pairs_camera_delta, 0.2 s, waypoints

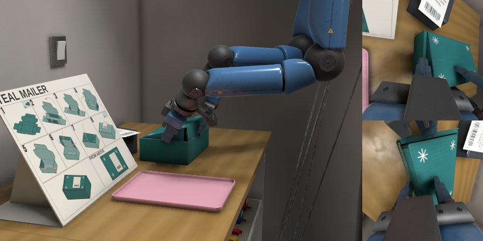R 32 13 1424, -37 88 30, -87 -44 21, 54. L -40 47 1340, -35 63 69, 39 -57 72, 0. Camera 401, 0 -98 -20

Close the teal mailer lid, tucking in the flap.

R: position x=+13 y=+17 z=-2 rotation rx=-0.1 ry=+0.2 rz=-0.6 grip=-1 | L: position x=+1 y=+20 z=+3 rotation rx=-1.8 ry=+0.1 rz=-0.9
